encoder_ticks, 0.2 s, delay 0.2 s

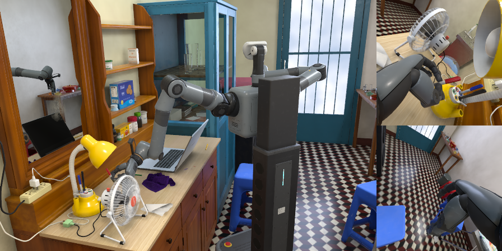R joints 90 110 -84 135 76 -103 122, 447 -425 309, -1 0 -100, 15 -99 0, 52, tips 16 -1 124, 28 93 125, 6 43 74, -13 41 66. L joints 30 123 -112 112 34 -61 -103, 73 795 131, 15 93 -34, 95 -4 30, 0, tips 17 -35 107, 24 -53 109, 6 -45 63, -14 -42 57. Torso joints 618. Base. Camera -1242 1028 741, 87 -41 -28, -44 -90 -3
3067,3296,1093,3585,2910,871,3438,52,16,-1,124,28,93,125,6,43,74,-13,41,66,2391,3450,778,3327,2439,1358,871,0,17,-35,107,24,-53,109,6,-45,63,-14,-42,57,618,0,0,2048

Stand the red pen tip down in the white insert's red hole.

3067,3294,1093,3585,2911,870,3439,52,16,-1,124,28,93,125,6,43,75,-13,41,66,2382,3411,775,3265,2408,1331,940,0,18,-38,105,25,-50,107,6,-45,63,-13,-41,57,618,0,0,2048
